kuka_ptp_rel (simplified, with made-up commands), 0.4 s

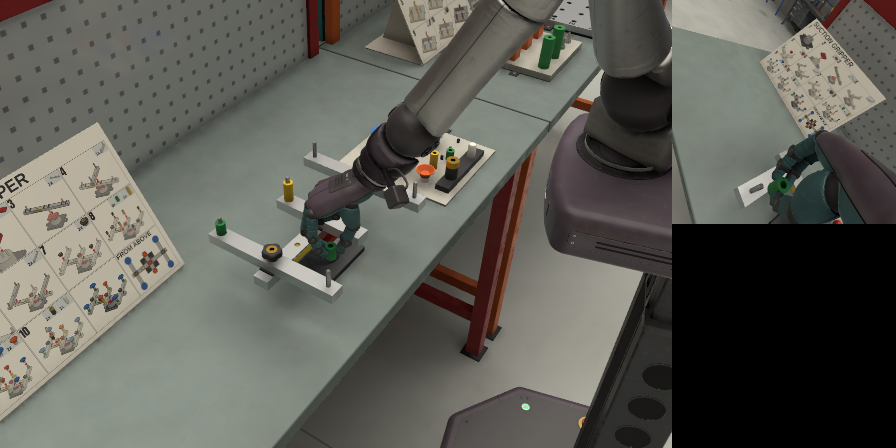R joints -57 38 -32 124 -31 -16 49, 450 215 181, 0 -1 -100, 94 35 0, 9, tips 15 35 124, 24 60 125, 6 59 125, -10 43 56, -22 42 51. Torso joints 864. Base. Camera 165 952 909, 27 -71 -65, -94 -35 0

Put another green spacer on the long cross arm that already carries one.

PTP_REL {A1 0.29, A2 0.43, A3 0.36, A4 -0.40, A5 -0.41, A6 0.06, A7 0.32}
GRIP(0.0)
